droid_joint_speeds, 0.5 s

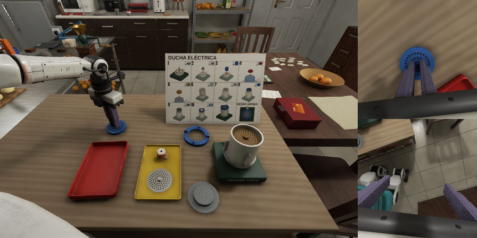R joints 8 137 24 105 -35 101 -152, 301 -322 404, 0 0 -100, 0 -100 0, 128. L joints 101 64 -121 70 -78 72 0, 486 518 28, 0 0 -100, -5 -100 0, 13. Torso joints 372. Base. Head 27 41. Camera 145 38 509, 67 34 -66, 45 -89 0

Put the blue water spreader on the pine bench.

[0.00, 0.00, 0.00, 0.00, 0.00, 0.00, 0.00, 0.00, -0.02, 0.00, 0.00, -0.02, 0.01, -0.01, -0.01, 0.77, 0.000, 0.000, 0.000, 0.000, 0.00, 0.00]
